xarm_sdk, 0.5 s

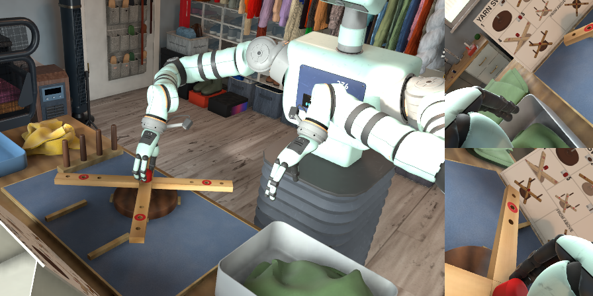R 478 -275 98, -1 -1 -100, 94 34 -1, 26, tips 10 18 105, 15 55 106, 3 56 105. L 394 76 205, 0 -1 -100, -100 1 0, 81, tips 13 10 103, 18 -89 104, 3 -90 105. Base. Camera 1075 446 678, -69 -56 -46, -66 74 9
right.set_servo_cartesian([478.0, -275.4, 98.0, -179.2, 0.4, 110.1])
right.set_gripper_position(272)
right.move_thumb(10.4, 17.5, 104.7)
right.move_index(14.6, 55.5, 105.9)
right.move_middle(2.6, 56.3, 105.5)
left.set_servo_cartesian([394.2, 76.5, 204.7, 180.0, -0.3, -90.5])
left.set_gripper_position(850)
left.move_thumb(12.8, 10.3, 103.3)
left.move_index(17.8, -89.0, 104.3)
left.move_middle(3.5, -89.5, 105.3)
base.move(0.0, 0.0, 0.0)

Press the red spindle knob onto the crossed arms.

right.set_servo_cartesian([478.1, -276.1, 99.8, -179.3, 0.4, 110.0])
right.set_gripper_position(479)
right.move_thumb(11.8, 9.2, 104.0)
right.move_index(14.3, 69.0, 104.7)
right.move_middle(2.6, 67.6, 104.6)
left.set_servo_cartesian([394.0, 76.5, 204.5, 179.9, -0.3, -90.5])
